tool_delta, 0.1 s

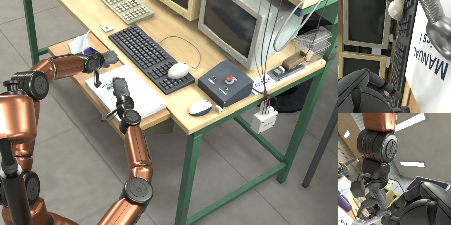R -106 1314 1448, -22 51 83, -14 -86 49, 0, tips 13 31 104, 14 47 105, 6 37 55, -8 35 49. L -133 1357 1612, -3 80 60, -84 31 -45, 7, tips 13 -25 104, 13 -53 105, 5 -37 62, -8 -34 55. Camera 1399, 5 71 70, 100 -8 0

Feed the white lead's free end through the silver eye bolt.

R500500500t501506498i501494498m500500501r500500500 L506499496499504485500t500500500i500500500m500500500r500500499
